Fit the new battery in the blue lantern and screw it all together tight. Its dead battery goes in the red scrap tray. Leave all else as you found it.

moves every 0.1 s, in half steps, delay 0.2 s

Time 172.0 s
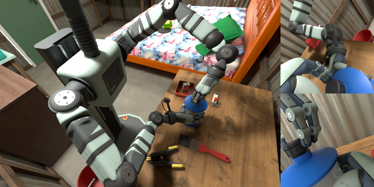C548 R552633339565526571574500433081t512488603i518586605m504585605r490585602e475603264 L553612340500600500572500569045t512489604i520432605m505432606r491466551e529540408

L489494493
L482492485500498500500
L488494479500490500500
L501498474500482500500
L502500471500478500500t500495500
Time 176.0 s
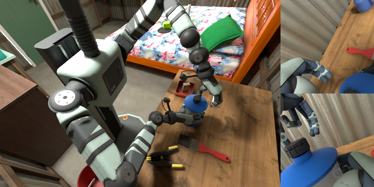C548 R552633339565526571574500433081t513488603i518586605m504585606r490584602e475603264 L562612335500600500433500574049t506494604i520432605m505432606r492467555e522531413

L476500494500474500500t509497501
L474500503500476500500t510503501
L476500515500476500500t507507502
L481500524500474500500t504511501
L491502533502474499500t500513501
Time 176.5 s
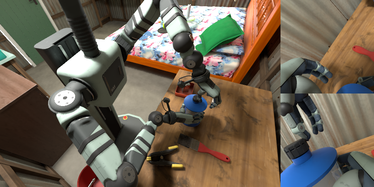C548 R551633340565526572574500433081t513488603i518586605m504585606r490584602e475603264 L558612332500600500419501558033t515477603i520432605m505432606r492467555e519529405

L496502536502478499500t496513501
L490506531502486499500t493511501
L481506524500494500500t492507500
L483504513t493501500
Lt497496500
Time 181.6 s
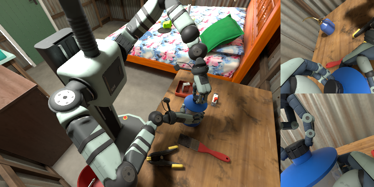C548 R552633340565526571574500433081t513488603i518586605m504585606r490584602e475603264 L553613340500600500487500599024t513479604i520443605m505442605r492466549e524534424

L496498500500598500500t501479493
L496498500501578502500t500476492i499511497r499499499
L496498500501540502500t499473490i498512496m500510496
Lt499472489i498513496m500511496
Lr500499500
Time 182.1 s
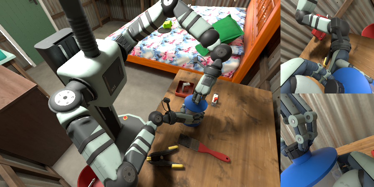C548 R552633339565526571574500433081t513488603i518586605m504585606r490584602e475603264 L553613340500600500562500579024t515480605i520443605m504443605r492465547e528540413

Lm501511496
Rt498511503i500492502m500494501r500496501 Lt499486496i500507498m501506498
R498500501t501500500i500499500m500500501r500500501 L496498500500496500500t500501500i500501500m500501500r500501500
Rt500500501i500501500m500501500r500501500 L496498500i500499500m499500500
Rt500501501 Lm499499500
Rt500501501i500501500m500501500r500501500 Lt500499500i500499500m500498500
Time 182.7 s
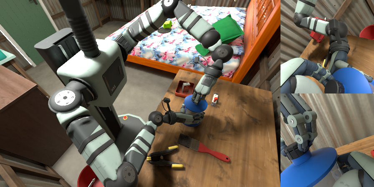C548 R552633339565526571574500432081t513486602i519586605m504585606r490584603e475603264 L553613340500600500562500578026t515481604i519443605m505443605r491464547e529540412

Rt500502501m500501500r500501500 Lt500499500i500498500m500498500
R494498496t500498499i499502499m500505498r500505499 L499482503t500503500i500495500m500495500
R488498490t500497498i499507496m500509496r500509497 L498454507t499508499i500491500m500492500r500501504
R477496477t499493496i499511493m499511494r500511495 L501432532t498508499m501493500r500502505
R463492463t501494495i500513492m499512493r500509495 L507426570t498504500i501496500r500501506
R449484448t502493495i500512491m500512492r500508495 L510436592500502500500m501498500r500500504
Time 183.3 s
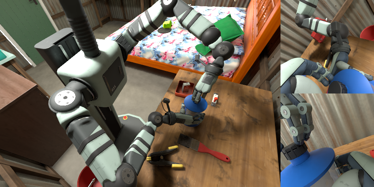C548 R551633338565526571574500433081t513482600i518590604m504591604r490590602e474603263 L553609341500600500562500579036t515485605i519437605m504437605r491465548e527538414

R439476439t500493494i500512490m500512491r500510493 L510452590r500500503
R441466438t499492492i500511490r500512491 L506472564
R450458446t499495494i500506494r500508493e426466455 L502486529
R463460463r500505496
R477470477t500499499 L499500498500502500500
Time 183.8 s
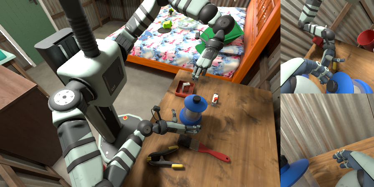C548 R538628325565526571574500432081t513471592i518608592m504609592r490606592e460597252 L555595360500600499562500578045t513490605i520433605m505432605r491466555e521531427

R488482490
R495492498
hold
hold
Lr500500501
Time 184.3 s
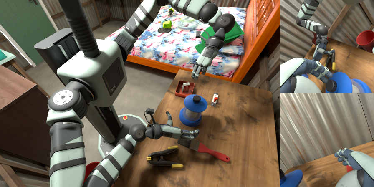C548 R533621319565526571574500432081t513469589i518610590m503610591r490611588e450592247 L556595360500600499563500578045t513490605i520433605m505432605r491466555e521531427

hold
hold
hold
hold
hold
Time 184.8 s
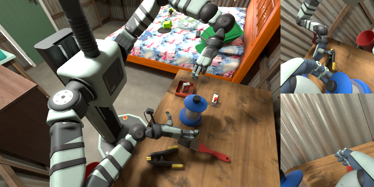C548 R533621319565526571574500433081t513469589i518610590m503610591r490611588e450592247 L556595360500600500563500578044t513490605i520433605m505432605r491467556e521531427

hold
hold
hold
hold
hold
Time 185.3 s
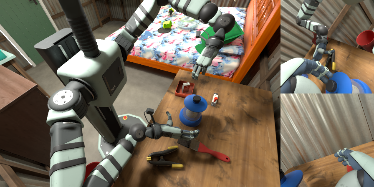C548 R533621319565526571574500432081t513469589i518610590m503610591r490611588e450592247 L556595360500600500563500578044t513490605i520433605m505432605r491466556e521531427

done
